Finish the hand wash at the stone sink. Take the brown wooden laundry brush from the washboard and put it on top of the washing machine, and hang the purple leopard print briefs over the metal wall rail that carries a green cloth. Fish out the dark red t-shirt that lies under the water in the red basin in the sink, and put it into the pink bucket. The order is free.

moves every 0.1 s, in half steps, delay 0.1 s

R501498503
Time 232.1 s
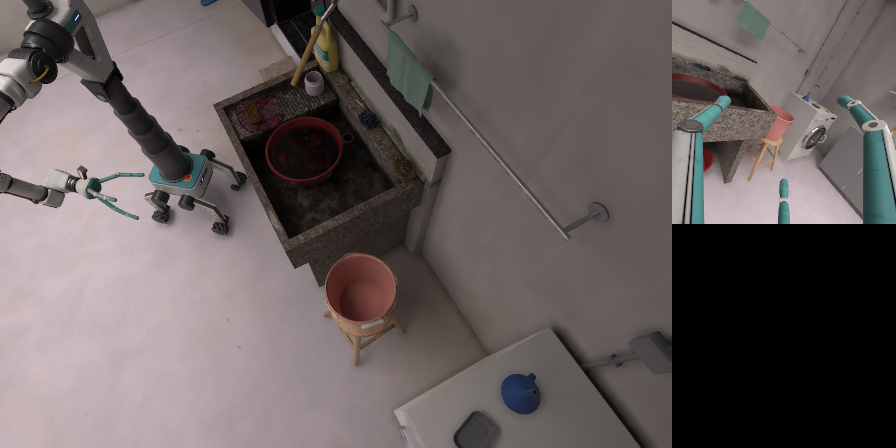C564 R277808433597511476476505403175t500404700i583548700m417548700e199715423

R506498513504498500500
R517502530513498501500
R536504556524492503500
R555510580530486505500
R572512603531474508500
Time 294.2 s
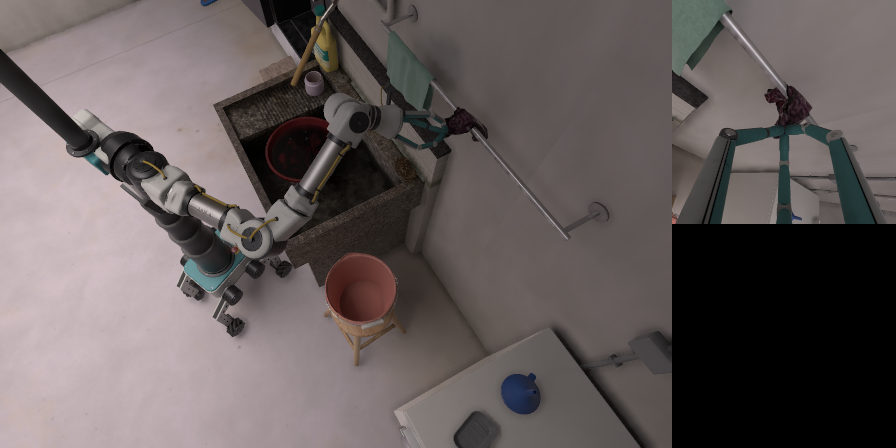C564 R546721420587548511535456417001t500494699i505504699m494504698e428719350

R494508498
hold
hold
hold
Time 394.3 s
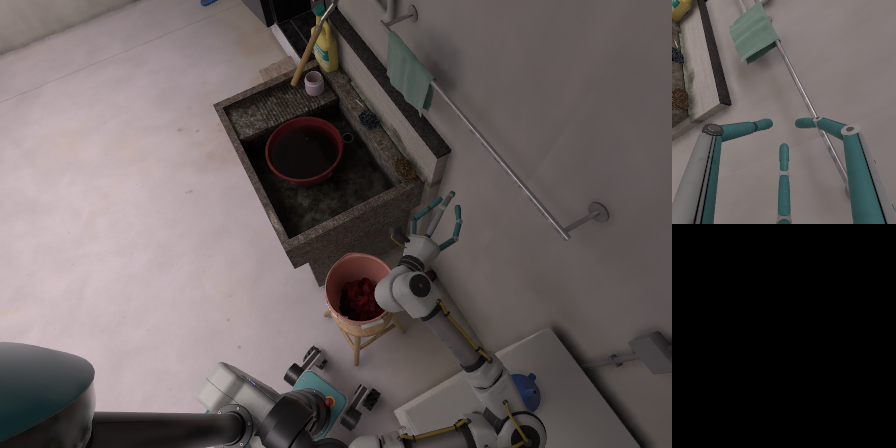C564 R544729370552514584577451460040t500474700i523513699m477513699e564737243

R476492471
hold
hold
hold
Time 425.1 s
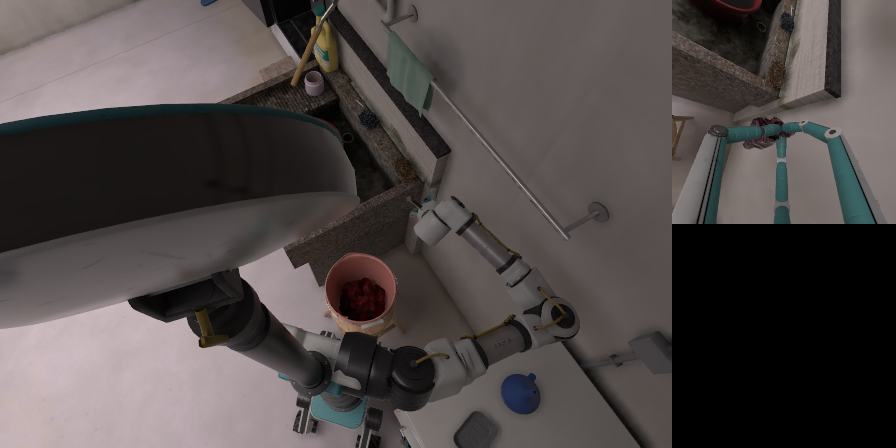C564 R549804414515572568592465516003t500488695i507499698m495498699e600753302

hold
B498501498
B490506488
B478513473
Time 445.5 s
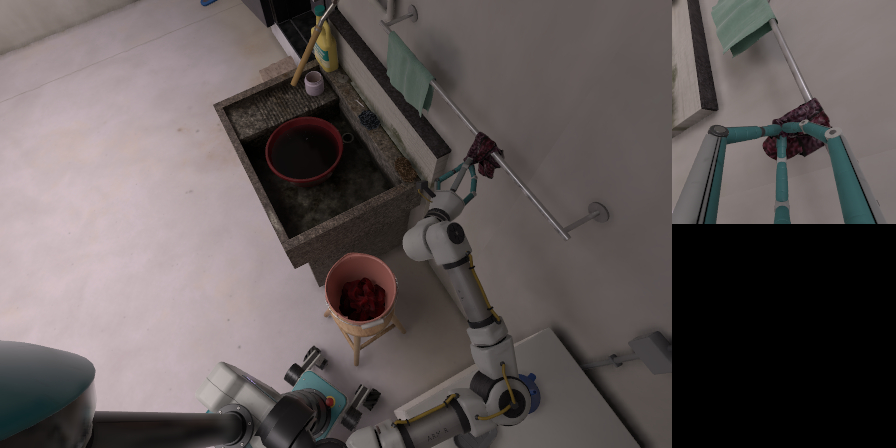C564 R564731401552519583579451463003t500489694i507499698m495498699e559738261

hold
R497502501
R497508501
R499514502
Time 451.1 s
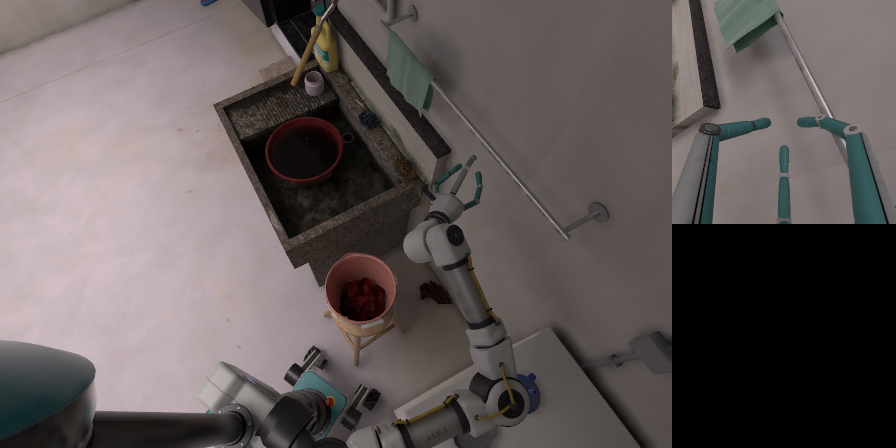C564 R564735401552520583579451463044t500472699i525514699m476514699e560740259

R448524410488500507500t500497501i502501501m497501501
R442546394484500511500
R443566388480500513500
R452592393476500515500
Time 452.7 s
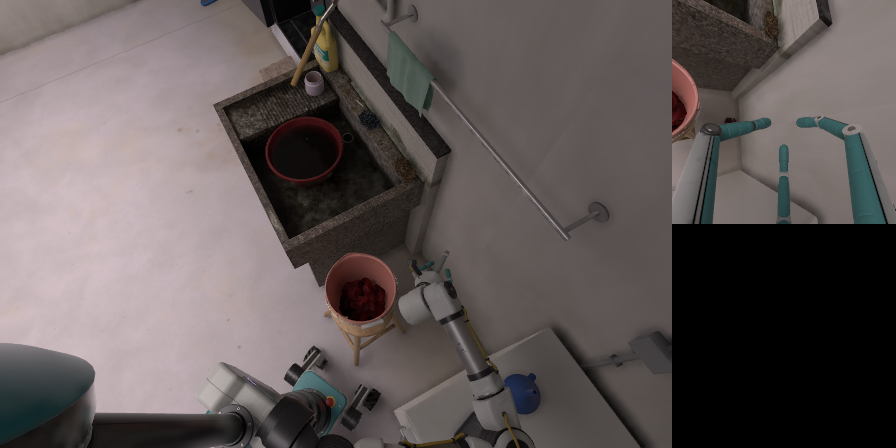C564 R552811357537572559593465485045t500471700i525514699m475514700e562757233

R501588477484500511500
R498554485
hold
hold
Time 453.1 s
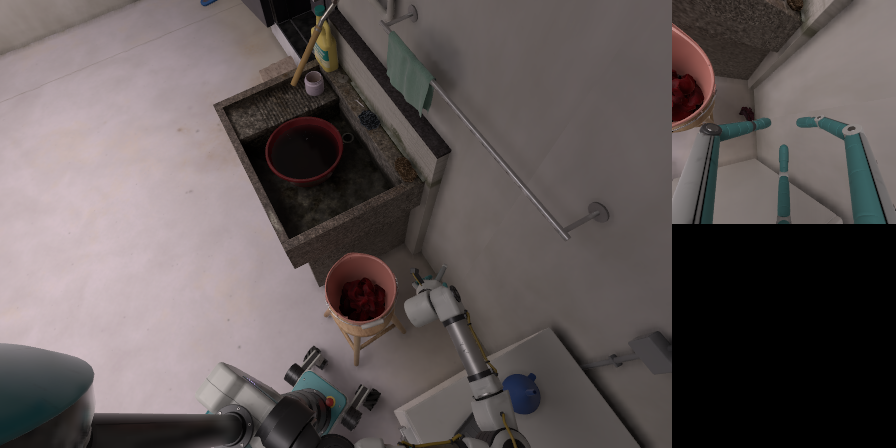C564 R552826353532578553594469488045t500471700i525514699m475514700e562760232

R498500499
R498498499
hold
hold
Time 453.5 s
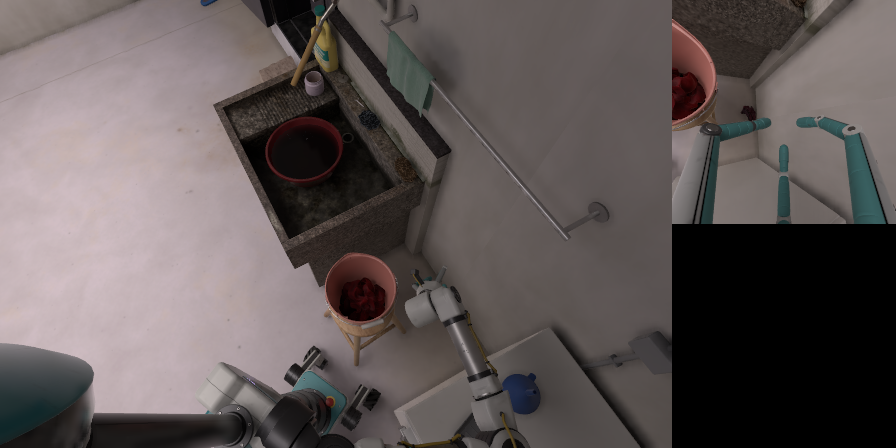C564 R552827352532579553595470488045t500471700i525514699m475514700e562760232

B501500501
B507496509
B519490523
B533482540
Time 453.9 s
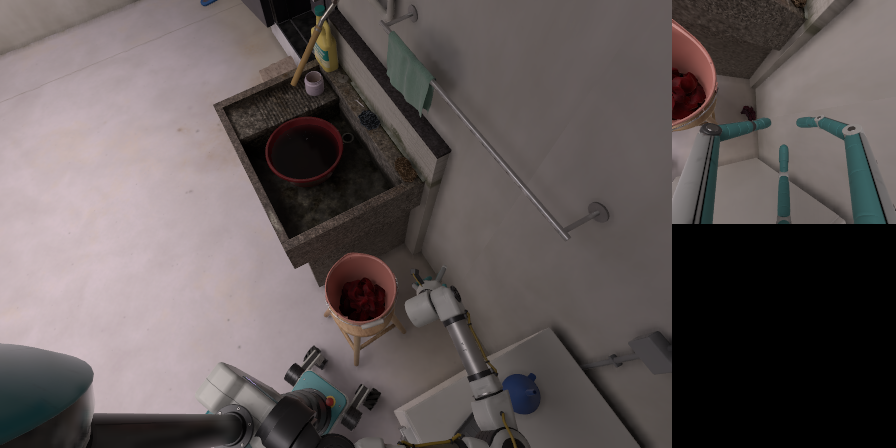C564 R552826355531578554595469489045t500471700i525514699m475514700e565760237

B545476553
B552473563
B556472566
B554473565
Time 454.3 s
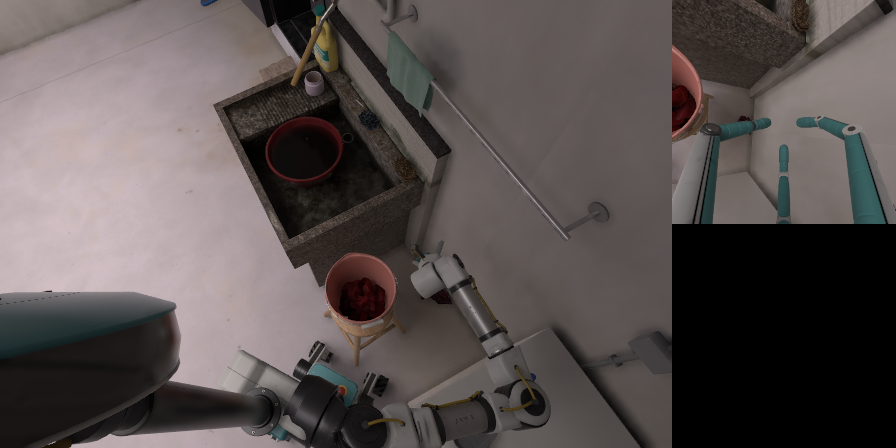C564 R553827384523579558595470504045t500471700i525514699m475514700e585760271

B548476558
B538482547
B526488531
B512495514
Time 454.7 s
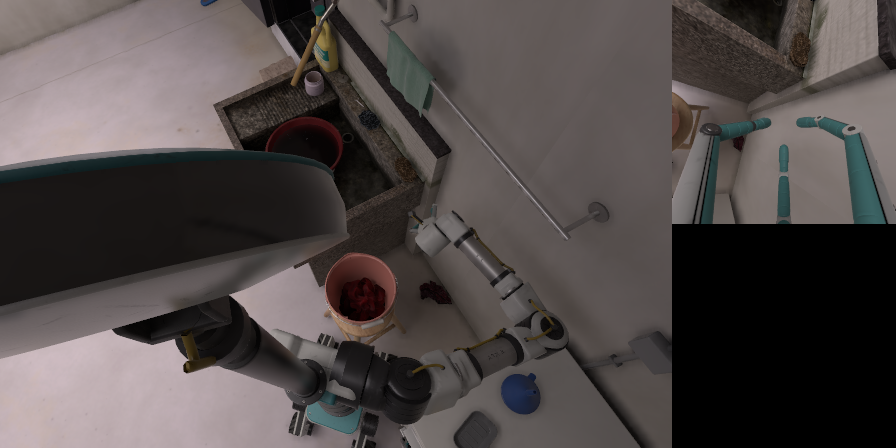C564 R550827412513579560594470519045t500471700i525514699m475514700e596760303

hold
hold
hold
hold
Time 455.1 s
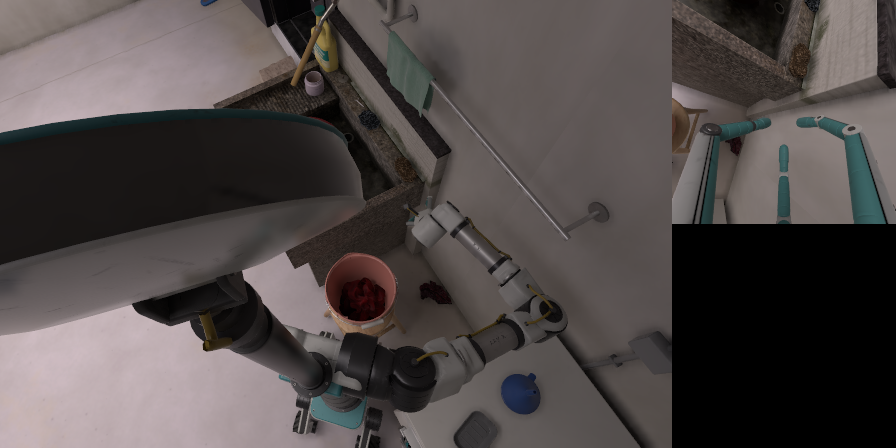C564 R547826414513578561593469520045t500471700i525514699m475514700e596760304

hold
hold
hold
hold
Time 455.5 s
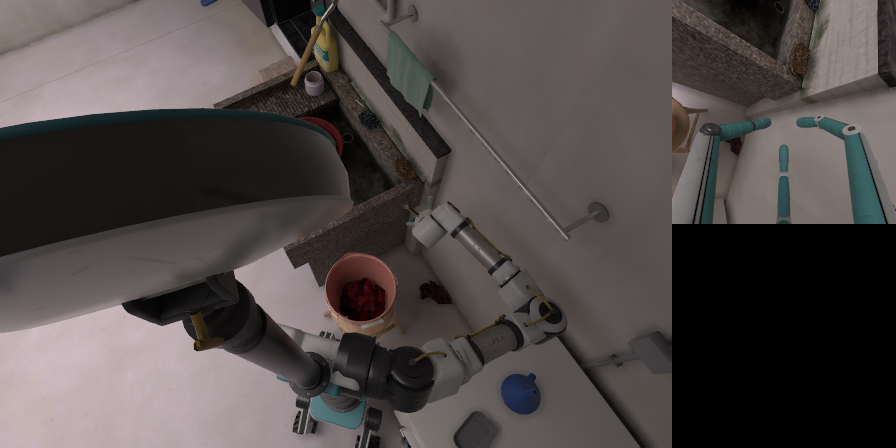C564 R548827414513579560593470520045t500471700i525514699m475514700e597760303

hold
R499518497498500499500
R502540497496500500500
R505578496492498502500
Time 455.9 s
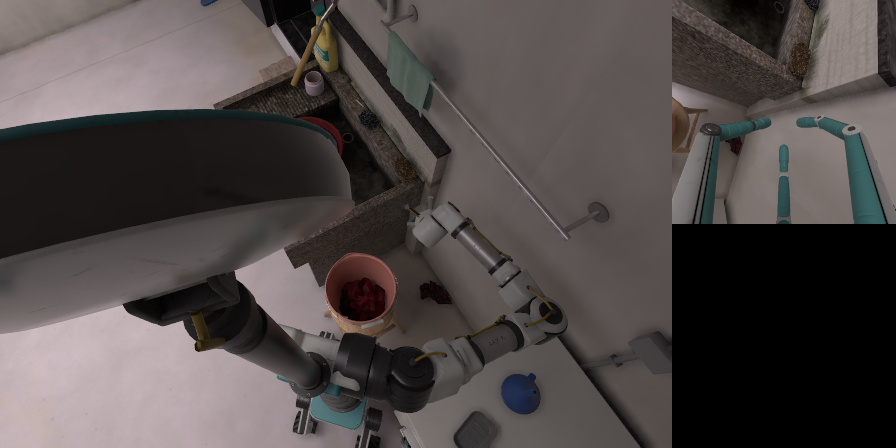C564 R548828414513579560593470520045t500471700i525514699m475514700e597760304

R508604495489498502500
R510632495487496501500
R512648493485496502500
R513658491485496502500
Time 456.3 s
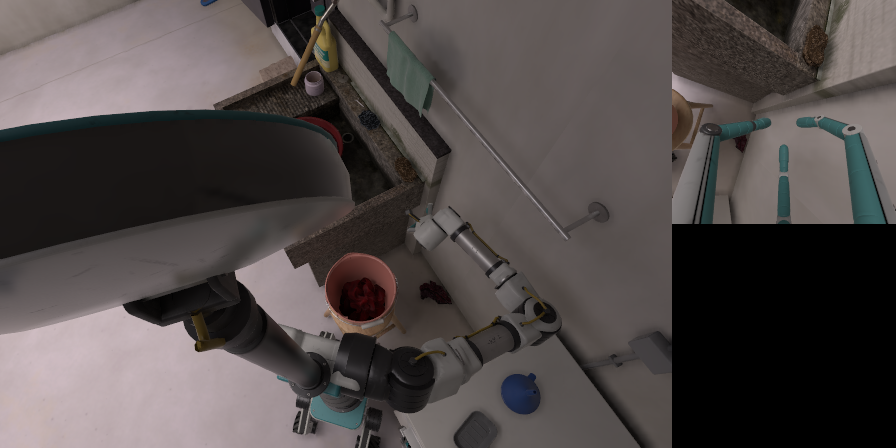C564 R550846413511583555593472523045t500471700i525514699m475514700e594767304

R513660491485498502500
R513662491485498502500
R514662493483496501500
R514662493483496501500
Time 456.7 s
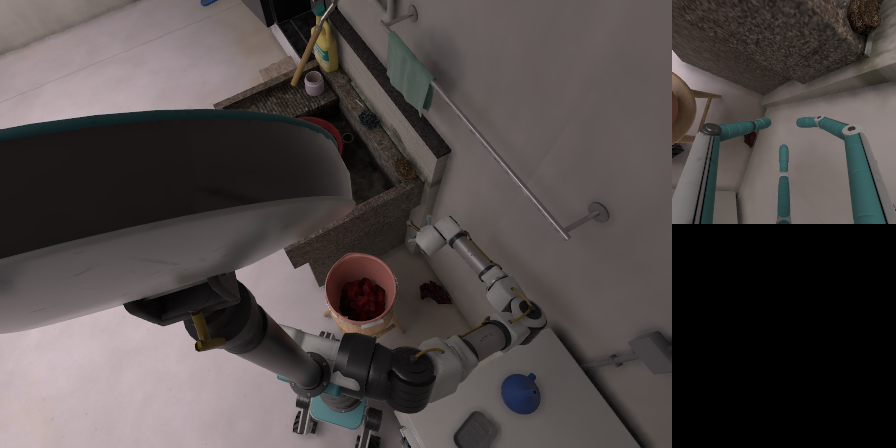C564 R552873412509588547593476527045t500471700i525514699m475514700e588776308

R514660493483496501500
R513654491485498502500
R512644493486498503500
R510622495489498502500
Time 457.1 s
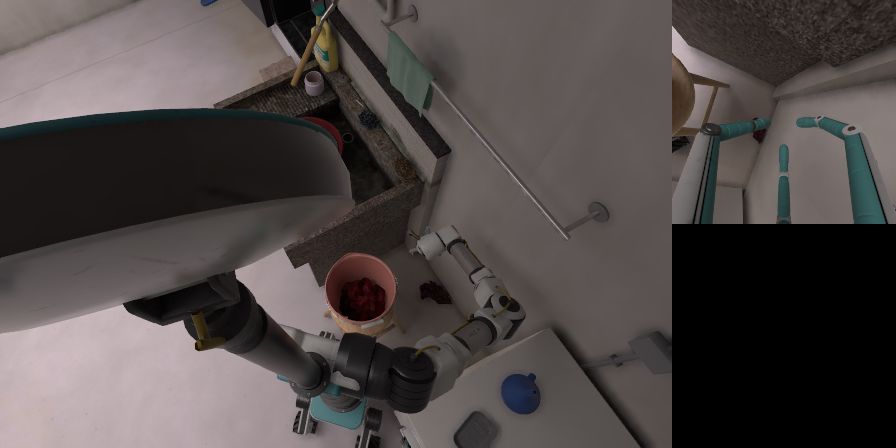C564 R555899410507592538593480531045t500471700i525514699m475514700e577786313

R508596495491498499500
R505558496
R500528496498500499500
hold
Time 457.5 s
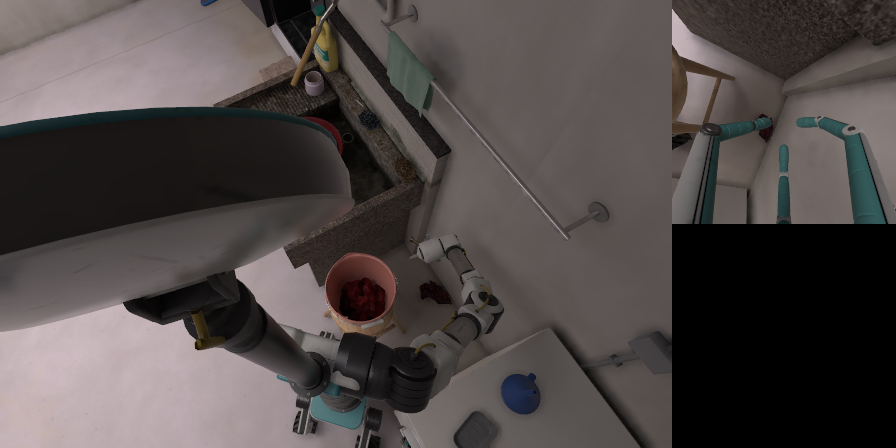C564 R556915410507594534593482533045t500471700i525514699m475514700e570792317

hold
hold
hold
hold
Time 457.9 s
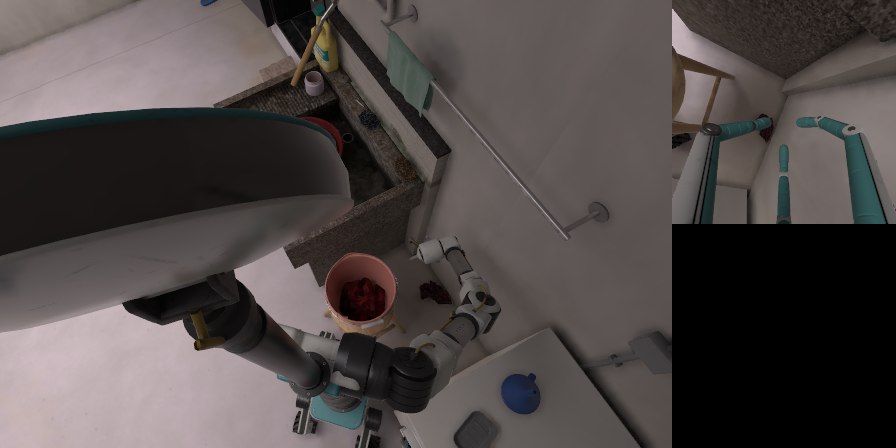C564 R556916409507594534593482533045t500471700i525514699m475514700e570792317

R500494500
hold
hold
hold
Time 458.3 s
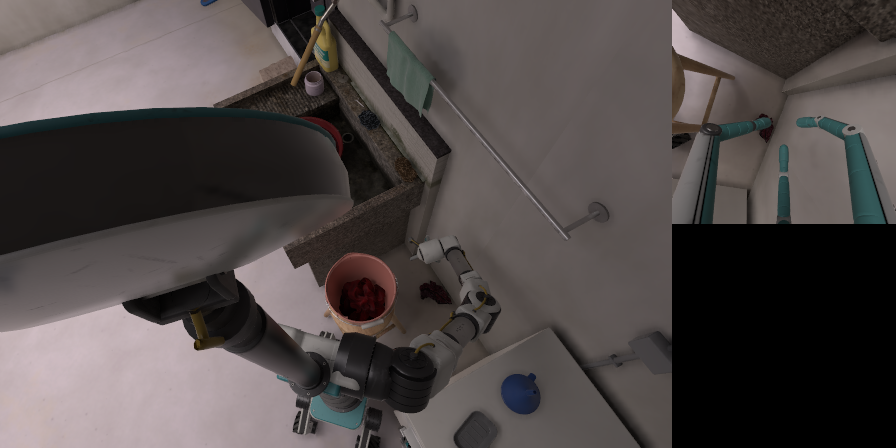C564 R556915410507594534593482533045t500471700i525514699m475514700e570792317

hold
R499498497
R499502497
R498510496e501512503
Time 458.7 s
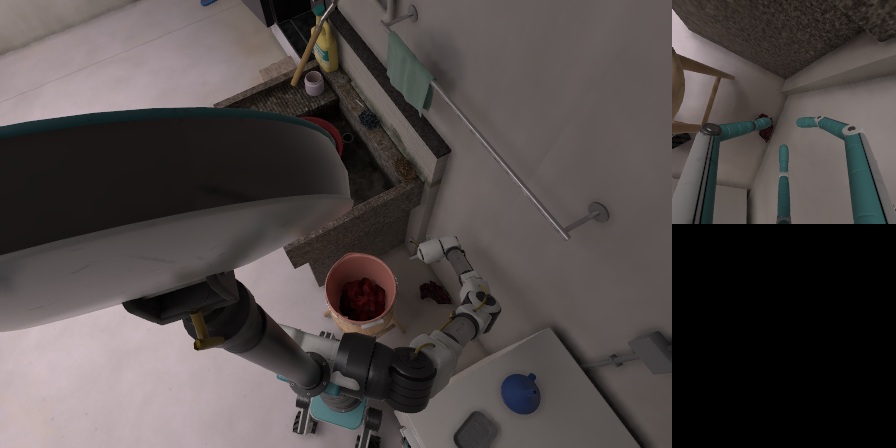C564 R556915410507594534593482533045t500471700i525514699m475514700e570792317

R497520498e502522504
R497530498e504532505
R498538499e503540502
R498544496e503548502
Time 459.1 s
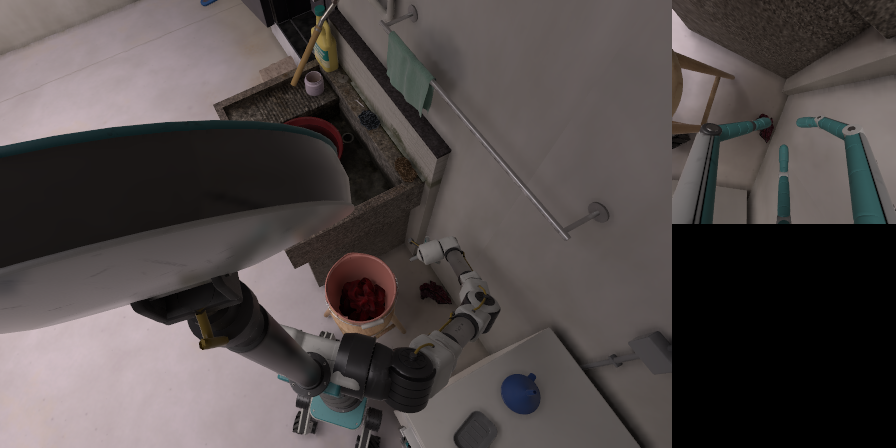C564 R556919409507594534593482533045t500471700i525514699m475514700e570796317

R497552498e501554503
R497560498e497560505
R498560499e498560506
R497558498e501558506
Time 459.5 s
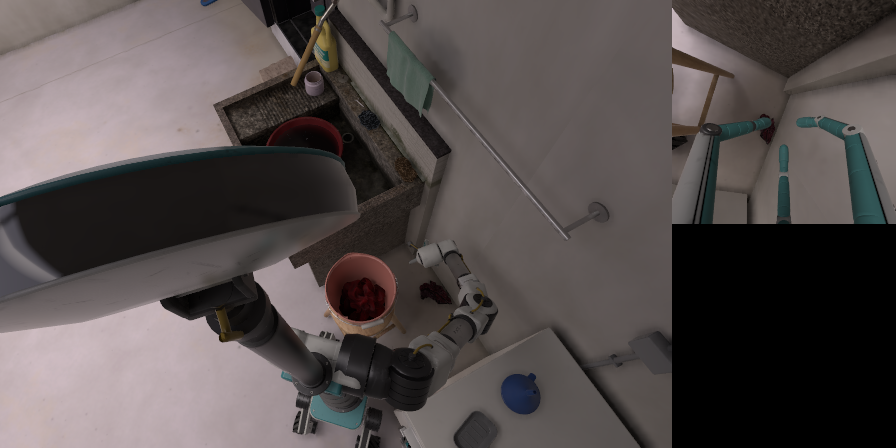C564 R556929409507594534593482533045t500471700i525514699m475514700e570805318

R499552497500500500500e505556503
R498552496e507554504
R499550497e508556503
R497552498e507556504
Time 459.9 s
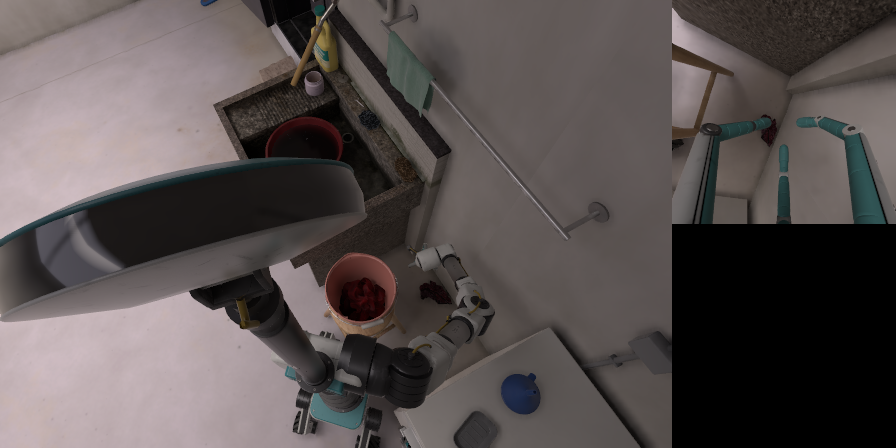C564 R556938409507594534593482533045t500471700i525514699m475514700e571814318

R498550499e510556504
R497552498e508556505
R498552496497500501500e510556504
R498552496e511556505
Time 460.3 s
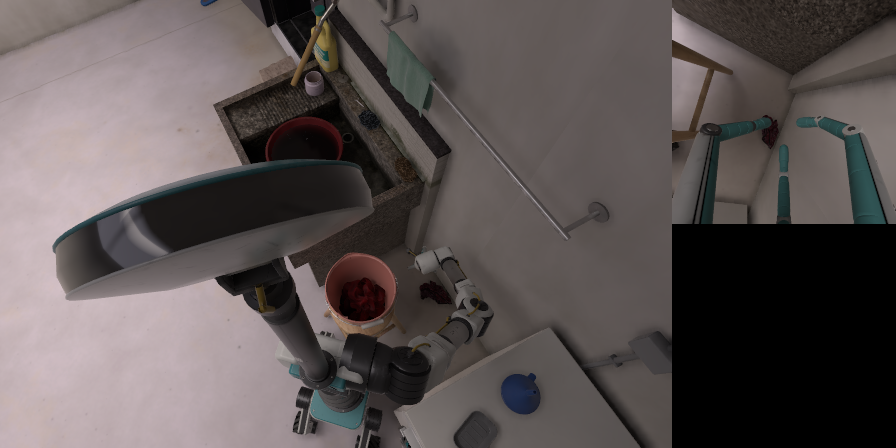C564 R556947409506594534593482533045t500471700i525514699m475514700e573822319

R499554497e511558505
R499552497e514558504
R499556497e512560503
R498554496e514558504
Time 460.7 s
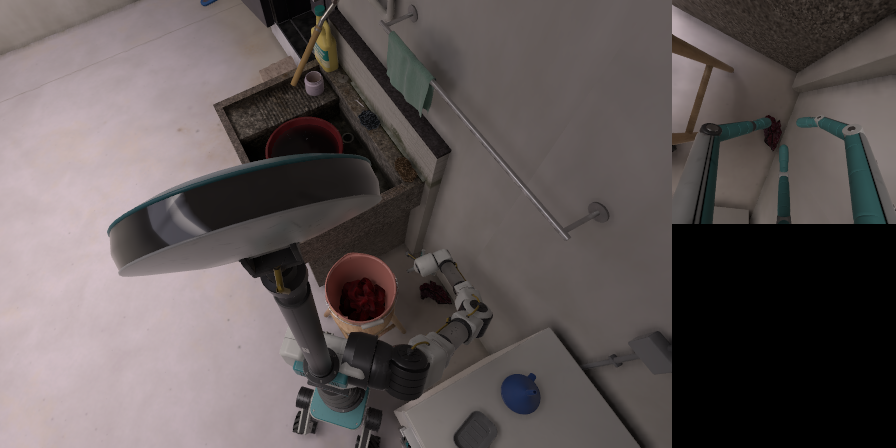C564 R556956408506594532593483533045t500471700i525514699m475514700e575832320

R495554497e514558504
R498552496e516558505
R498554499e513560506
R499554497e513560506
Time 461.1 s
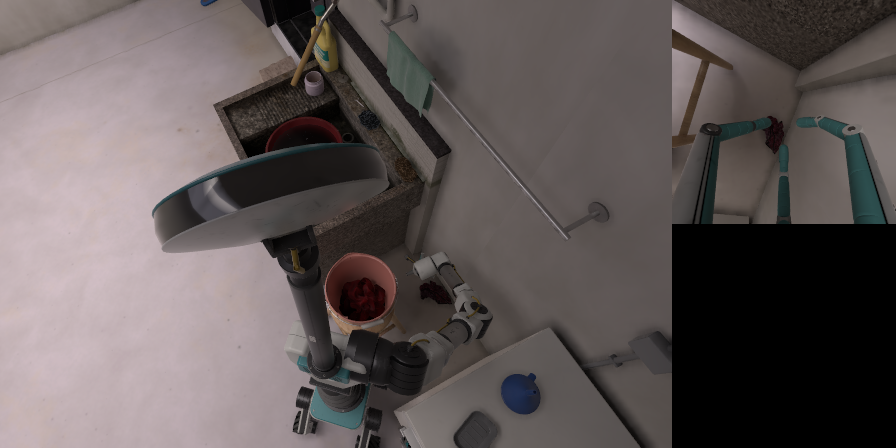C564 R556966408506594532593483533045t500471700i525514699m475514700e578841320

R497554498e513560506
R498552496e516558505
R498550499e517558506
R499554497e517560506
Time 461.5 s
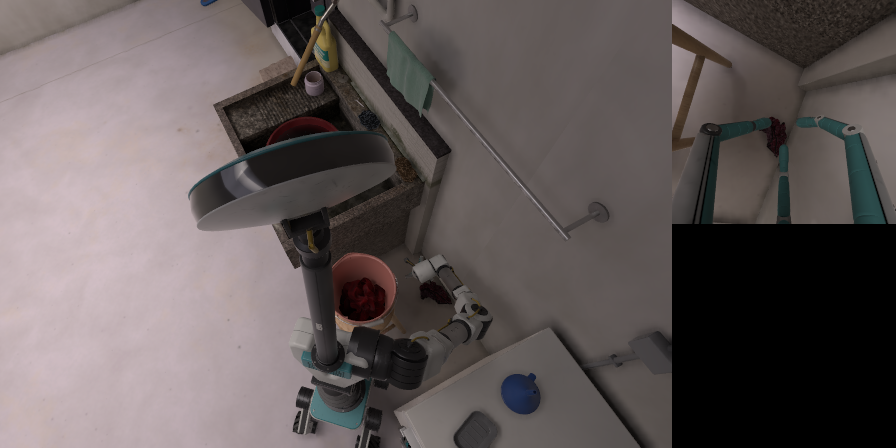C564 R556975408506594532593483533045t500471700i525514699m475514700e581850321

R498552499e517560506
R497554498e516562505
R498552499500500500500e515562507
R498552499e516560505
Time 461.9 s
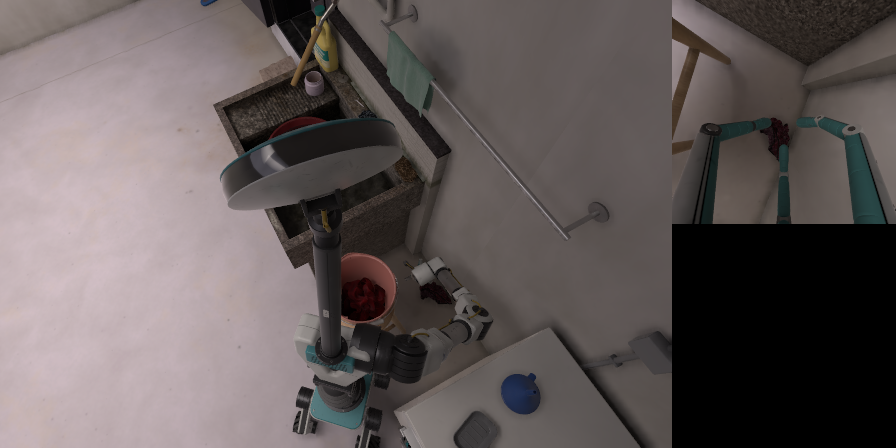C564 R556984408506594532593483533045t500471700i525514699m475514700e583860322

R499552497e516560505
R498550499e516560505
R500550500e516560505
R500550500e515562507
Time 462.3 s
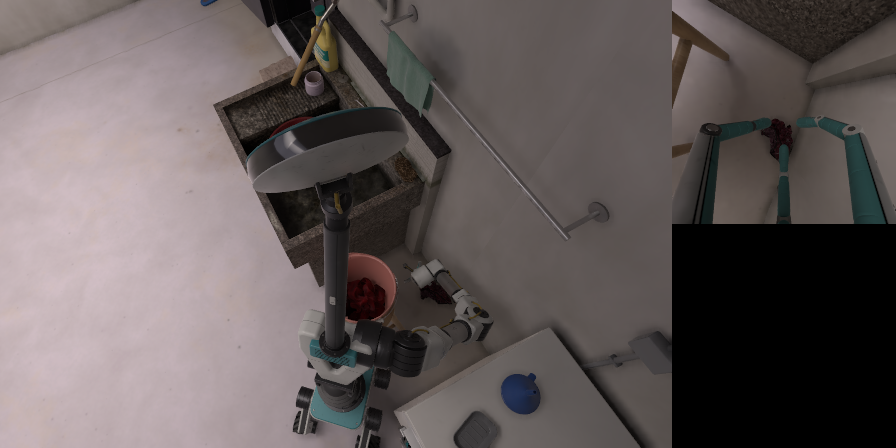C564 R556993407506595532593483533045t500471700i525514699m475514700e586870323

R500552500e515562507
R498550499e516562505
R499550502e514562504
R499548502e514562504
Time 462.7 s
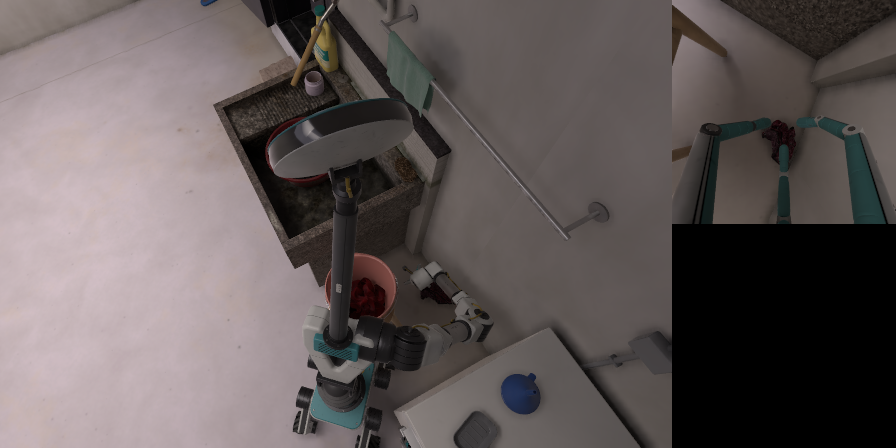C564 R556999408506595532593483533045t500471700i525514699m475514700e589879323

R499546502e514562504
R501544503e515562502
R502542501501500498500e516560501
R501536503e516556501
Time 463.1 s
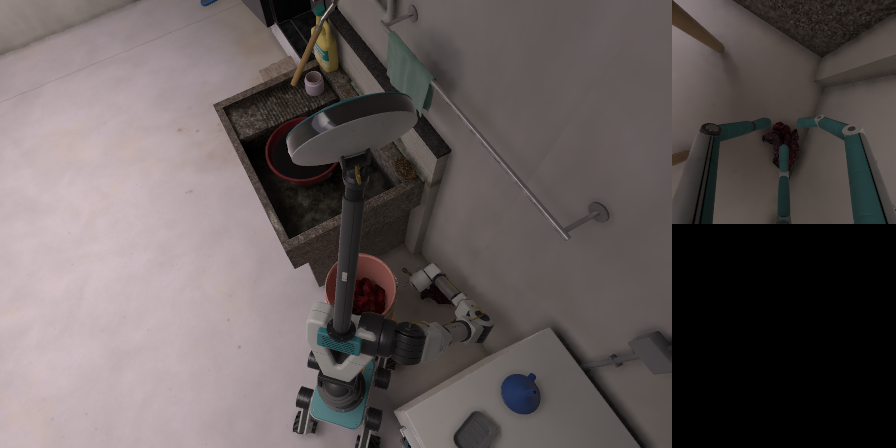C564 R556999408506595532593483533045t500471700i525514699m475514700e592889324

R500526504503500499500e513546501
R500518504e507534500
R501508506503500499500e503522499
hold
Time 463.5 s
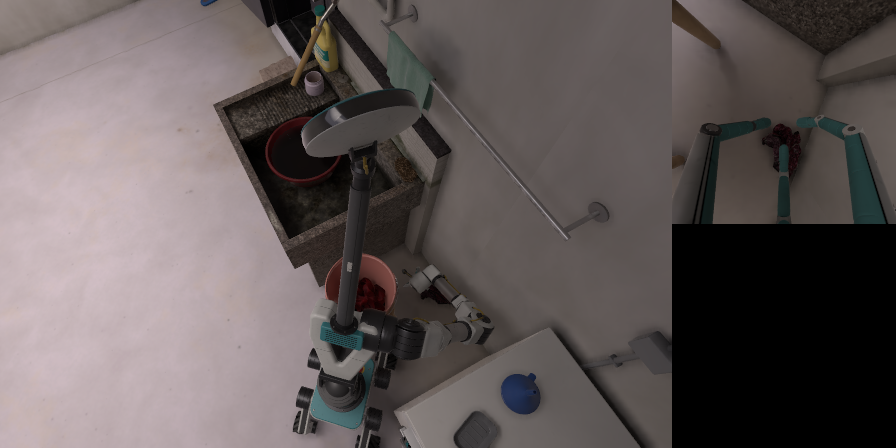C564 R556999409506594533593482533045t500471700i525514699m475514700e594895323

R500500500
hold
hold
R498500499
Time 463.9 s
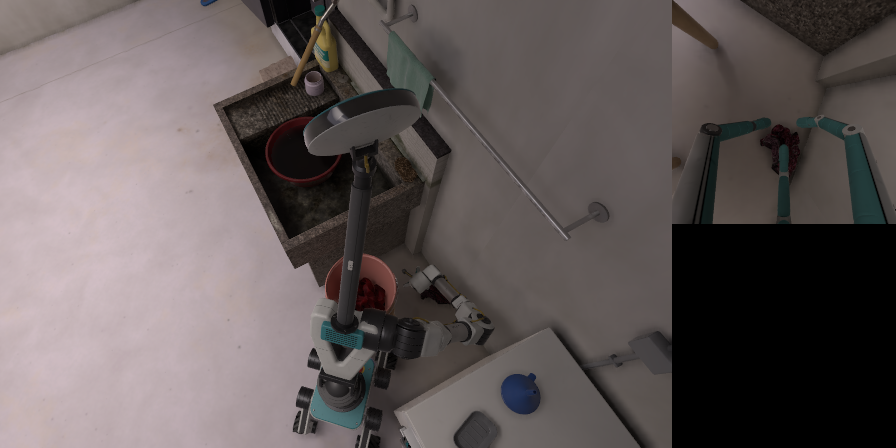C564 R556999410506594534593482533045t500471700i525514699m475514700e594896323

hold
Rt500502500i499500500m501499500
R504508493498498499500t500506500i496498500m505498500
R513522487494498498500m505498500
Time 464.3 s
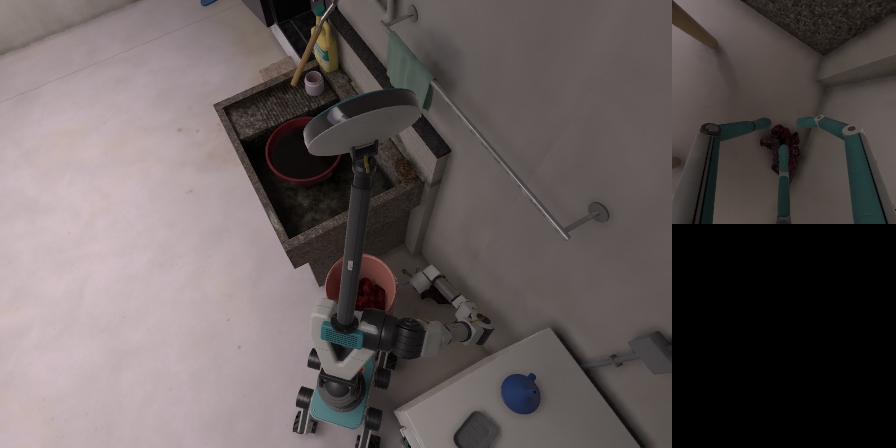C564 R556999410506594534593482533043t500472700i525514699m476514700e594896323

R528546475488494497500t500502500i499500500m501499500
R539566465481492497500t500511497i488493497m512493496
R551588457475490494500t500501500i498499500m501499500
R558602454473488494500m498501501
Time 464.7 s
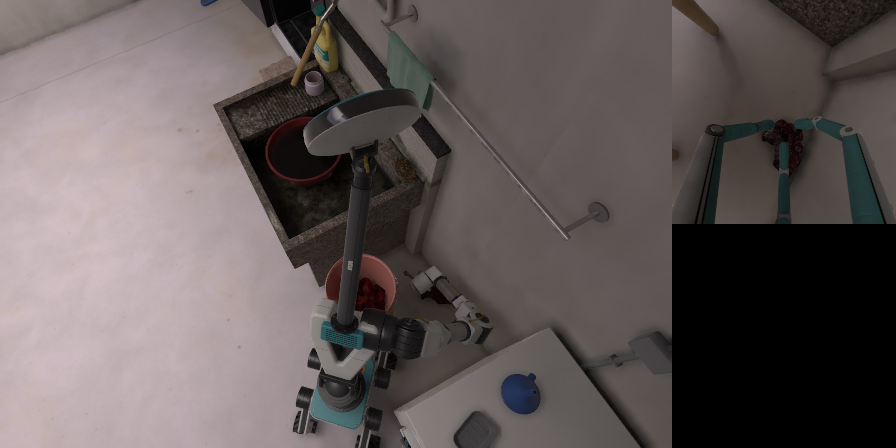C564 R561999405507596527591483537022t500482698i516509698m485508698e592897325

R550608458477490495500t500495501
R540604466482492495500
R523586479
R512566489494498498500
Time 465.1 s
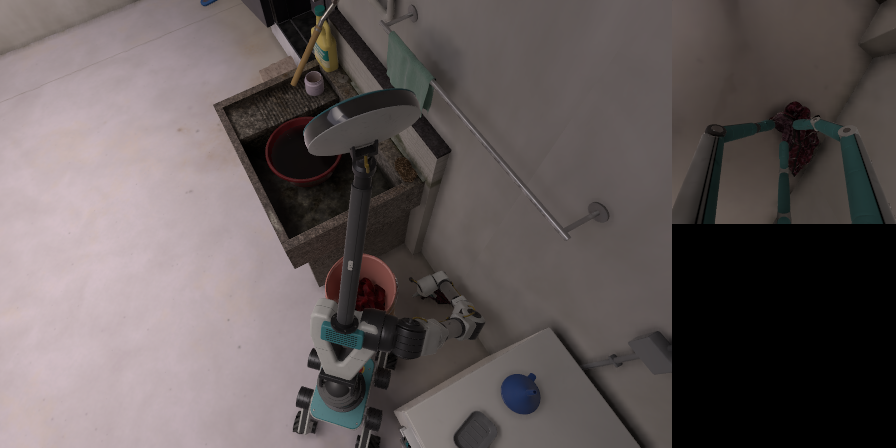C564 R569999398508599515589486544032t500477699i519511699m480511699e584903331

R503540495
hold
hold
hold
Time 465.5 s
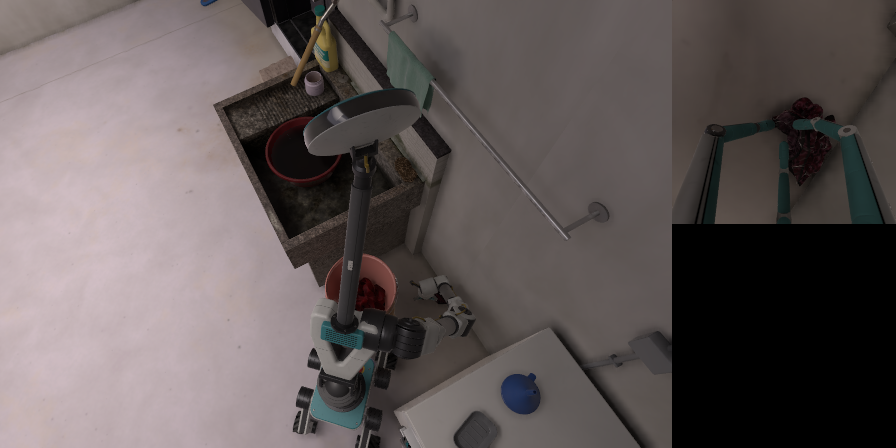C564 R570999397508599513588487545032t500477699i519511699m480511699e580906333

hold
R498498499
R500502500
R500506500
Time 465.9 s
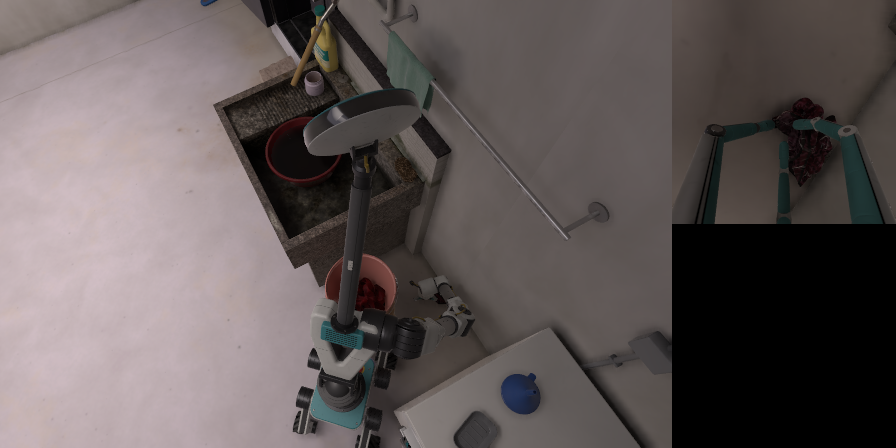C564 R570999397508599513588487545032t500477699i519511699m480511699e580906333

R500510500
R498512499
R497512501
R497512501
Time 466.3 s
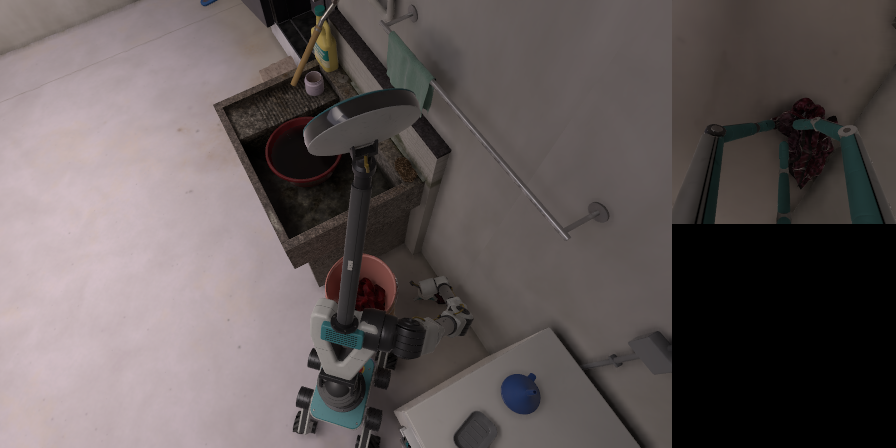C564 R570999397508599513588487545032t500477699i519511699m480511699e578907334

R499512502
R499512502
R499512502
R499510502
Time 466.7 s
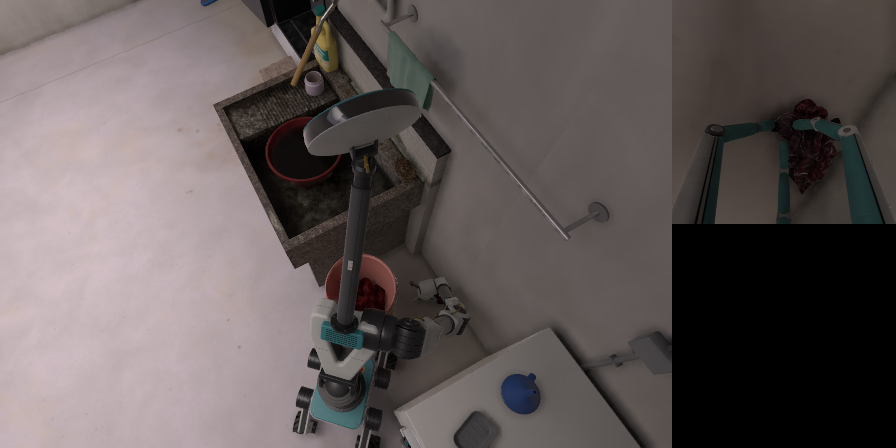C564 R570999398508599513588487545032t500477699i519511699m480511699e575909335

R500510500
R498510499
R498512499
R498496499
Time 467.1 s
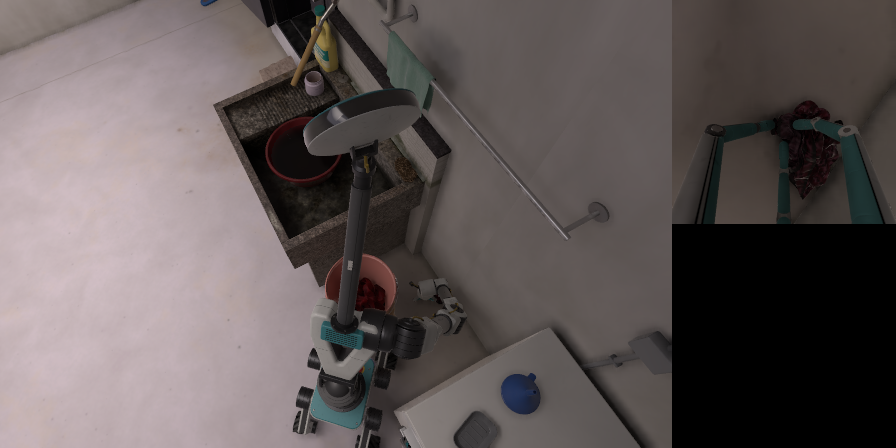C564 R570999398508599513588487545032t500478699i519511699m480511699e573910336

hold
Rt500498501
Rt500498501
hold
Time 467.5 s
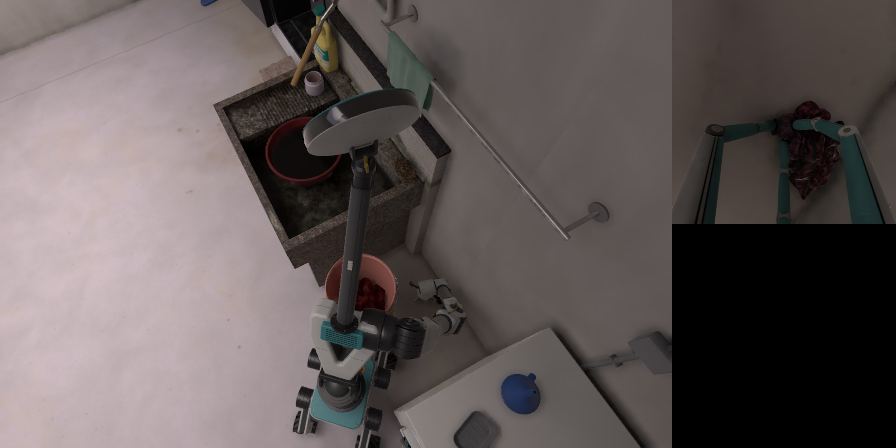C564 R570999398508599513588487545032t500478699i519511699m480511699e574910336

Rt500498501
Rt500499501m501500500
R498500499t500504500i496498500m504498500
R498504499t500505500
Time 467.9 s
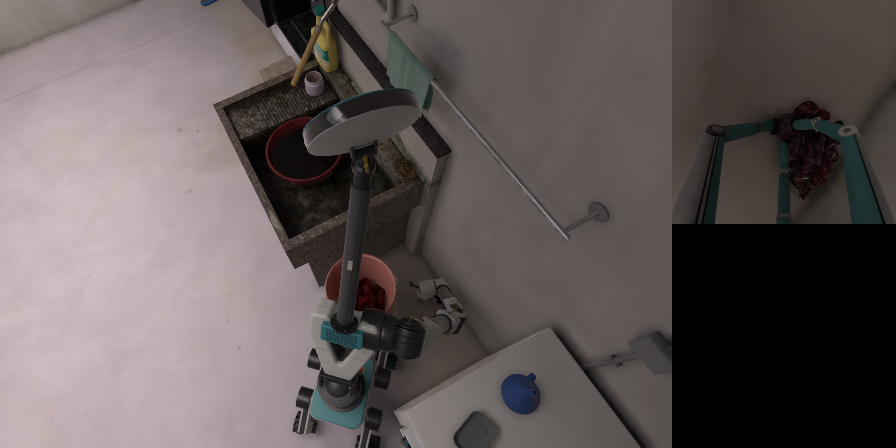C564 R570999398508599513588487545031t500478700i519511699m481511699e574910336

Rt500505500i496498500m504497500
R501502498t500505500i496497500m504497500
Rt500499500i496497500m504497500
Ri496497500m505497500
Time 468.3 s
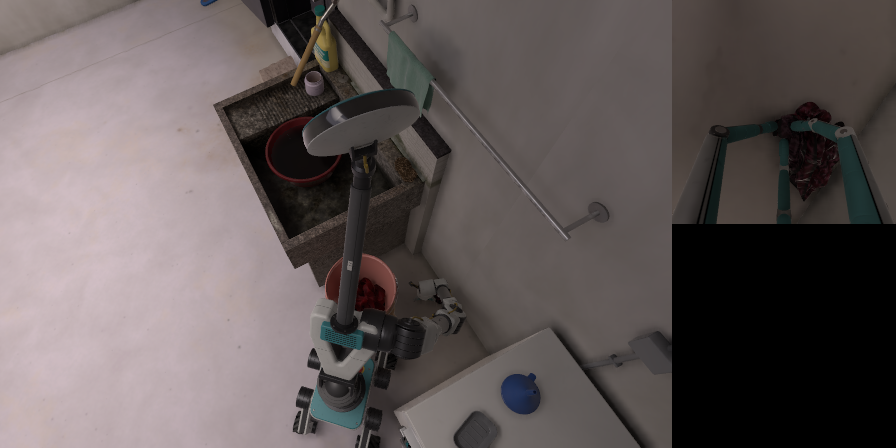C564 R569999398508599513588487545020t500483699i514509699m486508700e573910336

Ri496497500m505497500
Ri495497500m505498500
Rt500498501i495497500m505497500
Ri494497500m505497500
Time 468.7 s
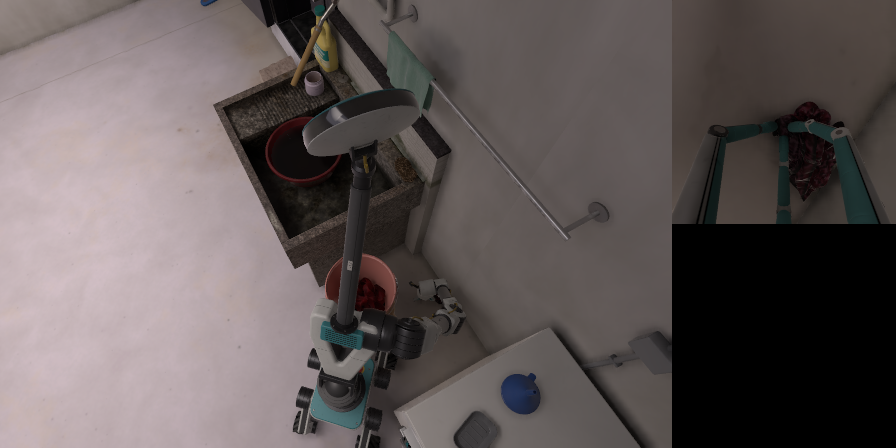C564 R570999398508599513589487545015t500482699i511506700m491505700e573910336

Ri494497499m506497499
Ri493496499m507497499
Ri493496499m507497499
R499502497i497499499m507497499
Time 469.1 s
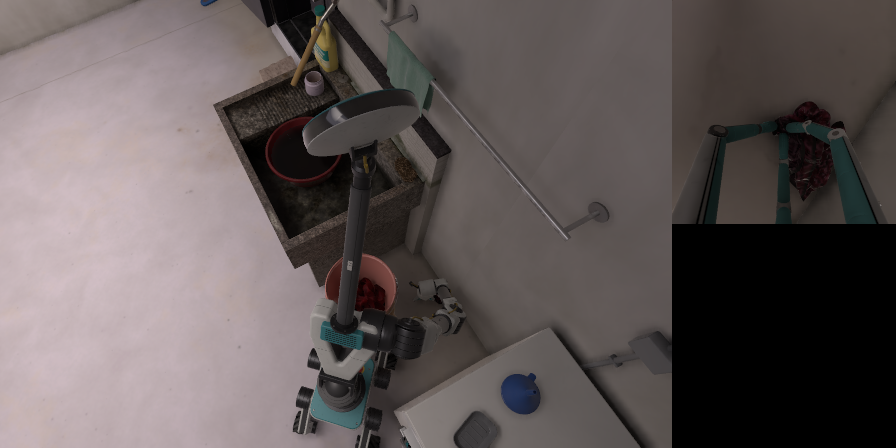C564 R570999398508599513588487545012t500481699i509505701m494503701e573910336

Rt500509497i484492493m515492493
Rt500525491i466481481m533482481
Rt500536484i451473468m547475467
Rt500534484i449473466m549475465
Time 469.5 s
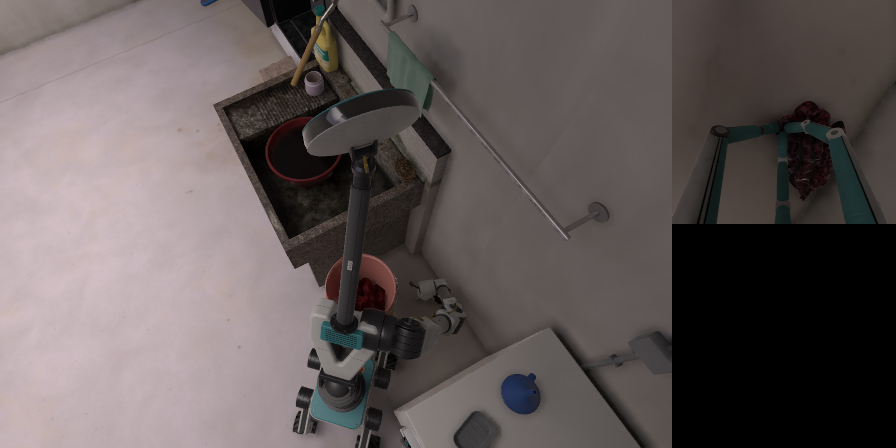C564 R570999398508599513588487545004t500488697i508502699m496499699e573910336

Rt500533484i449474466
hold
hold
hold
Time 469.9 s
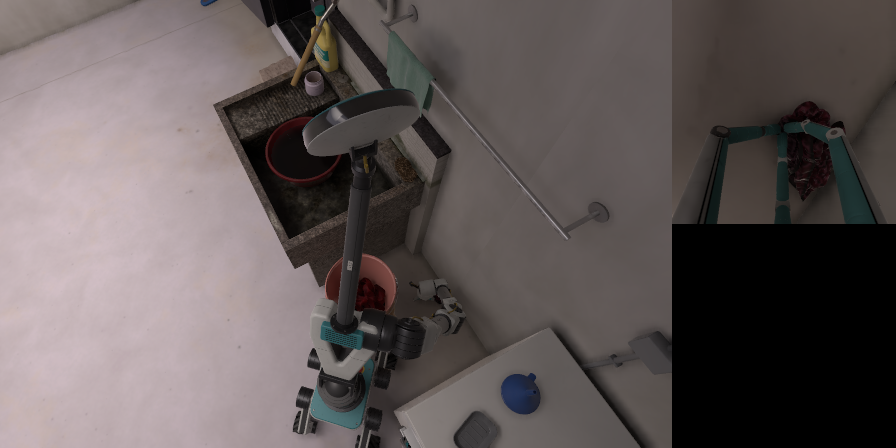C564 R570999398508599513588486545003t500489696i508502699m496499699e573910336

hold
R499480497
R498462496
R497440501t500532485
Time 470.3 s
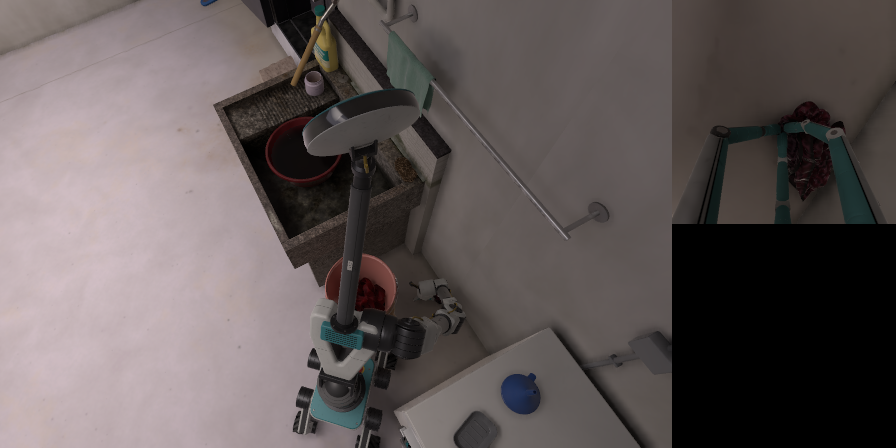C564 R570999398508599513588487545003t500489696i508502699m496499699e575909335

R492426505503500499500
R485416512506502502500
R478408519511504502500
R473402528514506504500
